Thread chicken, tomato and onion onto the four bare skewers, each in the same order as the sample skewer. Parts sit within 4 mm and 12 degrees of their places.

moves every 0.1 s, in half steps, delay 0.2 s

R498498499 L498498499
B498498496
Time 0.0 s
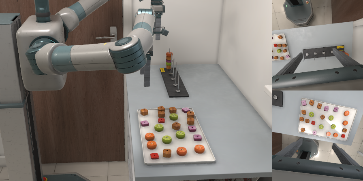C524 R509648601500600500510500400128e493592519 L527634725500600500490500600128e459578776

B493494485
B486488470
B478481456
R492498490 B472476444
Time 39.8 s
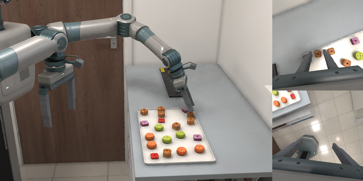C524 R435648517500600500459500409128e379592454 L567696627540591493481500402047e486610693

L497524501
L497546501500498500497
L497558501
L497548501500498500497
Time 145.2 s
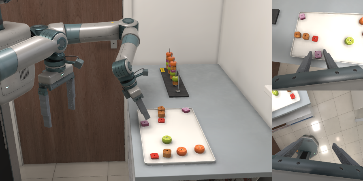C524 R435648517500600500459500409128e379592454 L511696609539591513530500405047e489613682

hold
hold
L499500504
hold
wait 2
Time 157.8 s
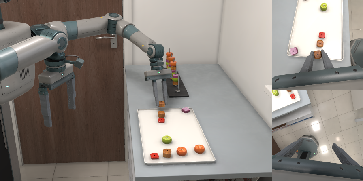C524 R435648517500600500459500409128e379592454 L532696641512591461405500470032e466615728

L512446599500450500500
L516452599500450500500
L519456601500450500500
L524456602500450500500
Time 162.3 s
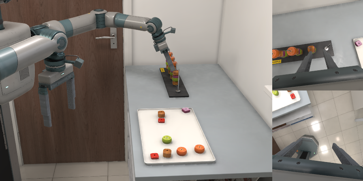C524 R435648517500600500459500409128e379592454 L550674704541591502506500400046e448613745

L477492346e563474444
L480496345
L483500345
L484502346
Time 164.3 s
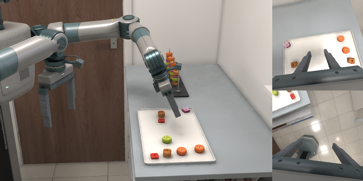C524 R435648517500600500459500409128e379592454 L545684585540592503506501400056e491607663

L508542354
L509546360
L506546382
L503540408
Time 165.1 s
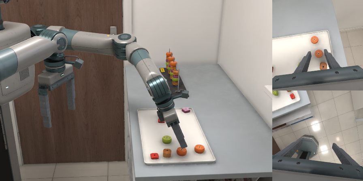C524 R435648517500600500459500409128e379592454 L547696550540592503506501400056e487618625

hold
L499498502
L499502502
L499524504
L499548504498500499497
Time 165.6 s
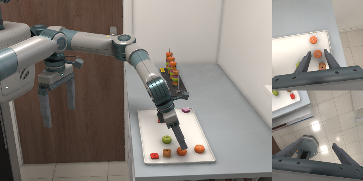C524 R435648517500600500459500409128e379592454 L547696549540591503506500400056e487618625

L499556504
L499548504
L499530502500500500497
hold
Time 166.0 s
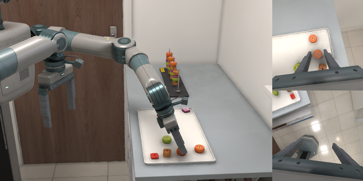C524 R435648517500600500459500409128e379592454 L548704550541591502506500400053e486623625

L498502503500500500497
hold
L498498503500500500497
hold
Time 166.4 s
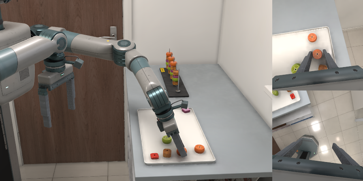C524 R435648517500600500459500409128e379592454 L548705550541591503506500400047e486624624

L499498502500500500497
hold
hold
hold
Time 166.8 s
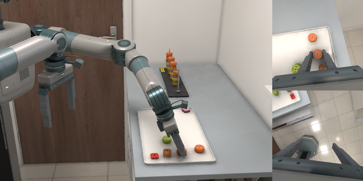C524 R435648517500600500459500409128e379592454 L548705550541591503506500400041e486624624

hold
L498498503500500500497
L498498503500500500496
L498500506500500500509
L498500506498500499509
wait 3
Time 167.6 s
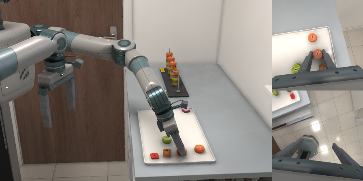C524 R435648517500600500459500409128e379592454 L548705550541591502506500400041e486624624

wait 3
L498474506
L497448512e506466506
L494422542
L488414576
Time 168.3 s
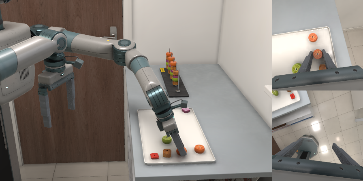C524 R435648517500600500459500409128e379592454 L548703551541591502506500400041e487622626

L487422614
L487434635501500503500
L491448648
L492456650
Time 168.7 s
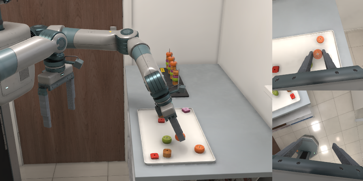C524 R435648517500600500459500409128e379592454 L546691564542591502506500400041e491612642

L495462653
L495462653
L499464655e485480643
L499466655e477478640
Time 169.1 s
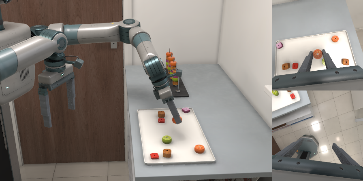C524 R435648517500600500459500409128e379592454 L545685587541591502506500400041e491608666

L501468654e471482634
L502468653e466488628
L505468652e459492628
L507468653e454498625
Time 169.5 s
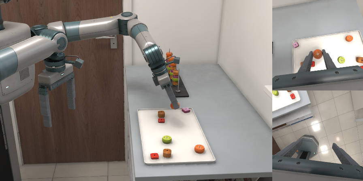C524 R435648517500600500459500409128e379592454 L546680611541591502506500400041e487605688

L508468651e450496616
R497498501 L510468652
L511470651
L512470652
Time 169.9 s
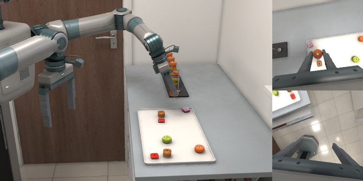C524 R435648517500600500459500409128e379592454 L547676632541591502506500400041e481604703

L512470652
L515470651
L515470651e438508579
L516470650e442510570
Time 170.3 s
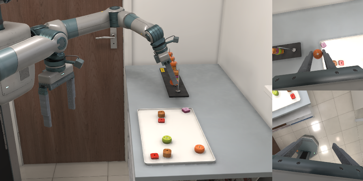C524 R435648517500600500459500409128e379592454 L549671658540591502506500400041e469606724

L518472651e445510562
L521472650e446510556
L521476650
L522478651
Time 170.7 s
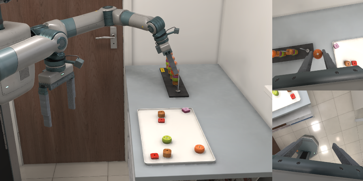C524 R435648517500600500459500409128e379592454 L552667682540592502506500400041e459607735

L522484651
L523490647
L519496627
L515502601
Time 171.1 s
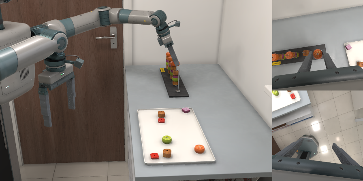C524 R435648518500600500459500409128e379592454 L556664705540592502506500400041e452609741

L509502563
L504500534
hold
hold
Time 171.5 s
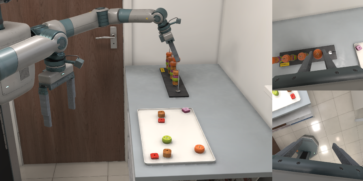C524 R435648518500600500459500409128e379592454 L558665718540592502506500400041e450611743

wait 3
L497496498
L496496495
L497496493
hold
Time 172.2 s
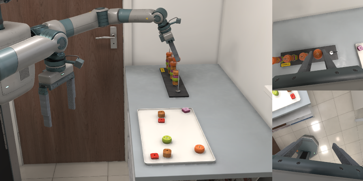C524 R435648517500600500459500409128e379592454 L559665719540591502506500400041e450611743

L498496496
hold
hold
L496502499
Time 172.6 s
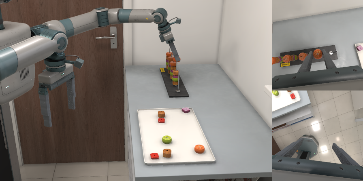C524 R435648517500600500459500409128e379592454 L559665718540591502506500400041e450611743

L494510498
L494522498
L497532498
L497548498
L498558499
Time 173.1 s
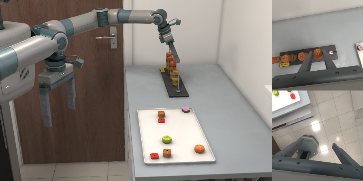C524 R435648517500600500459500409128e379592454 L558668718540591502506500400041e450611743

L496558499
L496548499500500500516
L496530499
hold
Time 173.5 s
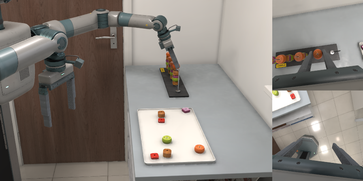C524 R435648517500600500459500409128e379592454 L558677718540592503506500400056e450613743

hold
hold
hold
L485476497
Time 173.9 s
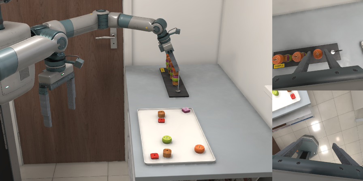C524 R435648517500600500459500409128e379592454 L558679718540592502506500400057e450614743

L471458490
L455454459
L444468425
L450488390e507490493
L460504371500498500500e526486479
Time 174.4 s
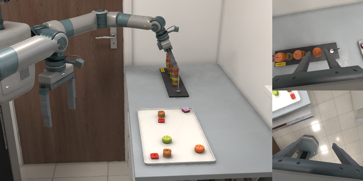C524 R435648518500600500459500409128e379592454 L554674715540591502506500400057e447613745

L471516359e546482463
L476522358500498500500
L478524356500498500500
L476526358500498500483
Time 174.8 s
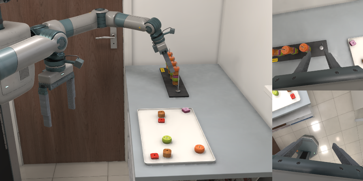C524 R435648517500600500459500409128e379592454 L548675696541591503507500400057e452611741

L475526356
L472528357498498499500e570492426
L469528358498496499500e568488423
L464532359
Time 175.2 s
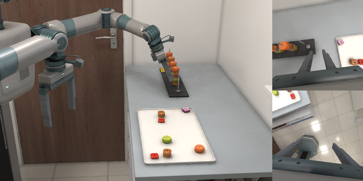C524 R435648517500600500459500409128e379592454 L545680674541591504508501400040e462610732

L461532359
L457534362499498502500
L452540365499498502500
L451548374e559510403
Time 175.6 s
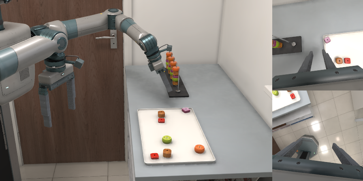C524 R435648517500600500459500409128e379592454 L541685652541591504510500400040e472609720

L456550397500498500500
L464548424
L478534454
hold
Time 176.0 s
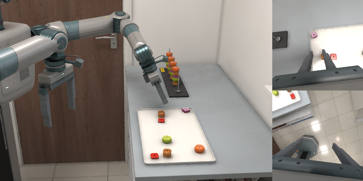C524 R435648517500600500459500409128e379592454 L534692633540591505511500401040e480611707

hold
hold
hold
hold
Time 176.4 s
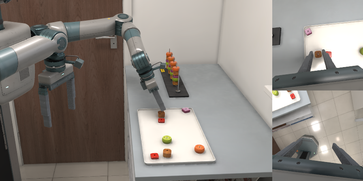C524 R435648517500600500459500409128e379592454 L532696629540591505512500401040e481612704

hold
hold
L499498502
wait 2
L499524502500504500500
L498548503500508500500
L498558503500508500500
L499548502
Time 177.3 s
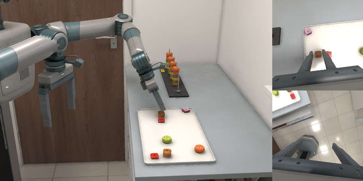C524 R435648517500600500459500409128e379592454 L532697629540591505511500401040e481614704

L497530501
hold
hold
L497500501500500500497
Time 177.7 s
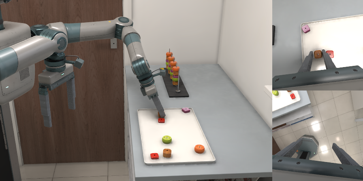C524 R435648517500600500459500409128e379592454 L532705629540591503508500400040e481617704

hold
hold
L497498501500500500497
hold
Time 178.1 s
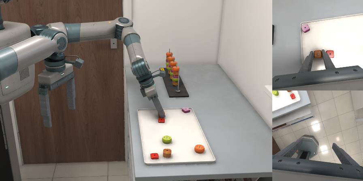C524 R435648517500600500459500409128e379592454 L532705629540591503508500400037e481617704

L497498501500500500497
hold
L498498499
hold
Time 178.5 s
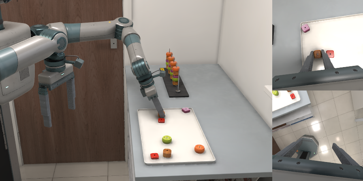C524 R435648517500600500459500409128e379592454 L532705629540591503508500400032e481617704

L498498499500500500497
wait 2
L497474501
L499448504e497472505
L507418522e488458521
L516402544
L528402574
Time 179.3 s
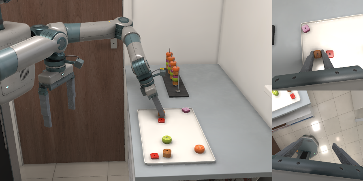C524 R435648517500600500459500409128e379592454 L532702629540591503508500400032e481614706

L537412594
L543426610500502500500
L547434615e453486572
L547438617e450484568
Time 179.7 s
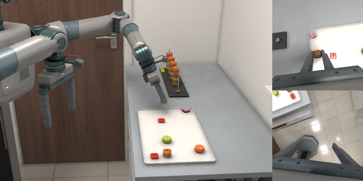C524 R435648517500600500459500409128e379592454 L537687640540591503508500400032e475609716

L548440620
L548442620
L547442622
L548444620
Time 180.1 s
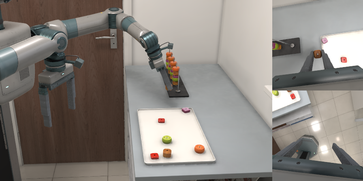C524 R435648517500600500459500409128e379592454 L544678658540592502506500400032e467607727

L549446621501502498500
L549448621
L547454622e477496523
L541466606e486492515
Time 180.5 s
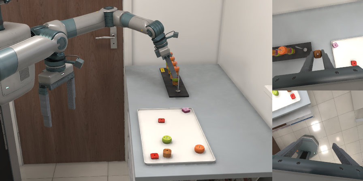C524 R435648517500600500459500409128e379592454 L552670677540592502506500400032e461608733

L532478586e488496511
L520490554
hold
L502496511
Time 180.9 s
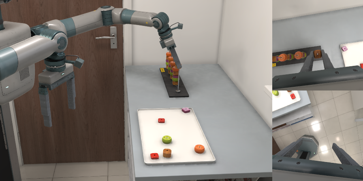C524 R435648518500600500459500409128e379592454 L559665694540591502505500400032e458607736

hold
hold
hold
L496504499
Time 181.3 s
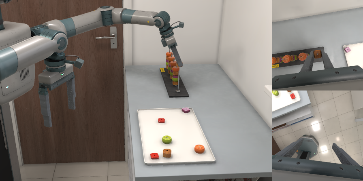C524 R435648517500600500459500409128e379592454 L560665696541591502506500400032e458607736

L496512499
L496522499
L498536499
L498560499
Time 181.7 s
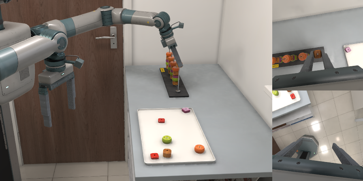C524 R435648517500600500459500409128e379592454 L560667696541591502506500400032e458608736

L498584499
L497604501
L497612501
L496614499
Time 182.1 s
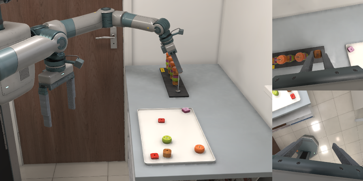C524 R435648517500600500459500409128e379592454 L560678696541591503506500400032e458611736

L496610499e514524485
L496590499
L497566501500500500514
L498536499
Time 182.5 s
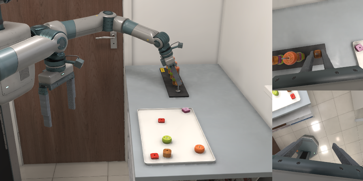C524 R435648517500600500459500409128e379592454 L560696696540591502506500400032e460615735

hold
L497504498
hold
hold
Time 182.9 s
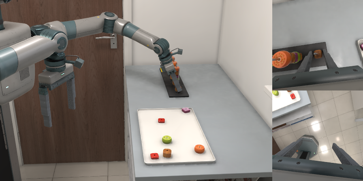C524 R435648517500600500459500409128e379592454 L560701696540591502506500400046e460616734

hold
hold
hold
hold
L497494498
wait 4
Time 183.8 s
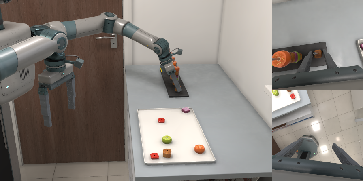C524 R435648517500600500459500409128e379592454 L560701696540591502506500400046e460616734

L489470498
L482442495
L465410484
L453394466
L447400434
